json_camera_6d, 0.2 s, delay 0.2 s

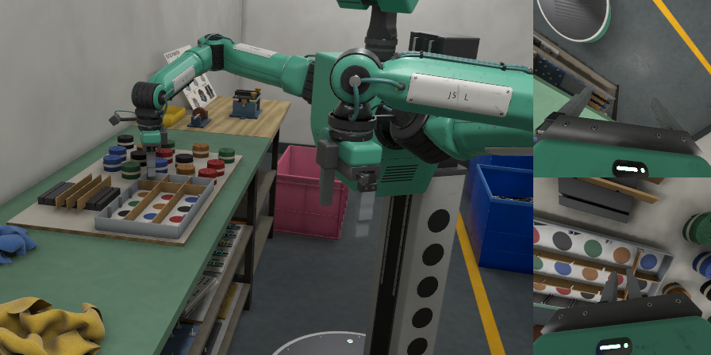R -318 -19 1511, -4 94 34, -27 -34 90, 17. L 115 54 835, -5 94 34, 32 34 -89, 110. Base. Camera 594, 5 -94 -34
{"right": {"position": [-0.318, -0.019, 1.511], "rotation": [-0.962, 0.051, -0.267, -0.268, -0.341, 0.901], "gripper": 0.017}, "left": {"position": [0.115, 0.054, 0.835], "rotation": [0.947, -0.063, 0.315, 0.318, 0.336, -0.887], "gripper": 0.110}, "base": [0.000, 0.000, 0.000]}

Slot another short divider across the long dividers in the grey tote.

{"right": {"position": [-0.351, -0.017, 1.499], "rotation": [-0.840, 0.145, -0.523, -0.541, -0.309, 0.782], "gripper": 0.017}, "left": {"position": [0.115, 0.054, 0.835], "rotation": [0.947, -0.063, 0.315, 0.317, 0.335, -0.887], "gripper": 0.110}, "base": [0.000, 0.000, 0.000]}
